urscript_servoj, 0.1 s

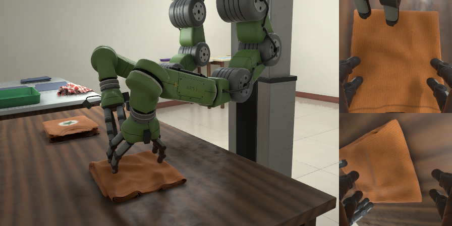R joints -28 -12 67 58 154 130 -89, 440 92 865, -5 38 -92, -25 -90 -36, 115, tips 19 -66 147, 18 65 147, -18 65 147, -18 -65 147. L joints 23 -33 80 59 87 -146 51, 425 224 843, 5 -46 -89, -99 -11 0, 110, tips 18 63 146, 18 -63 146, -18 -63 146, -18 63 147. Torso joints 658. Base. Camera 592 994 1156, -32 -92 -24, -94 34 -5
servoj([-0.4824, -0.2092, 1.1617, 1.0209, 2.6906, 2.2773, -1.5550]) # right
rq_move(23) # right
set_thumb([0.019, -0.066, 0.147]) # right
set_index([0.018, 0.065, 0.147]) # right
set_middle([-0.018, 0.065, 0.147]) # right
set_ring([-0.018, -0.065, 0.147]) # right
servoj([0.4032, -0.5803, 1.4041, 1.0315, 1.5208, -2.5508, 0.8970]) # left
rq_move(33) # left
set_thumb([0.018, 0.063, 0.146]) # left
set_index([0.018, -0.063, 0.146]) # left
set_middle([-0.018, -0.063, 0.146]) # left
set_ring([-0.018, 0.063, 0.147]) # left
set_torso([0.658])
set_base([0.000, 0.000, 0.0000])

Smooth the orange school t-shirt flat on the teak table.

servoj([-0.4861, -0.2014, 1.1562, 1.0228, 2.6847, 2.2856, -1.4171]) # right
rq_move(22) # right
set_index([0.018, 0.066, 0.147]) # right
set_middle([-0.018, 0.066, 0.147]) # right
set_ring([-0.018, -0.066, 0.147]) # right
servoj([0.4049, -0.5754, 1.3943, 1.0328, 1.5165, -2.5464, 0.8895]) # left
rq_move(32) # left
set_torso([0.661])
set_base([0.000, 0.000, 0.0002])
